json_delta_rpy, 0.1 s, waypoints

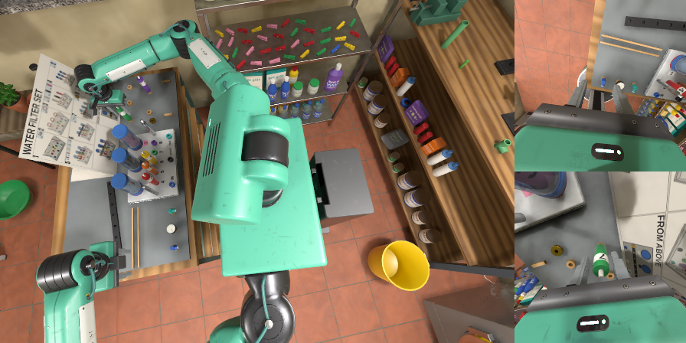R 610 -502 981, 0 -1 -100, 100 -6 0, 42. L 465 118 1130, 0 0 -100, 11 -99 0, 50. Base. Camera 73 113 1836, -2 -31 -95, -99 10 -1

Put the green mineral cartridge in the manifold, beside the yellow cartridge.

{"right": {"position": {"x": 0.6, "y": 0.3, "z": -4.3}, "rotation": {"roll": 0.0, "pitch": -0.1, "yaw": 0.0}}, "left": {"position": {"x": -0.2, "y": 0.6, "z": 0.2}, "rotation": {"roll": -0.1, "pitch": 0.0, "yaw": 0.0}}, "base": {"forward": 0.2, "left": 0.1, "turn_left": 0.1}}
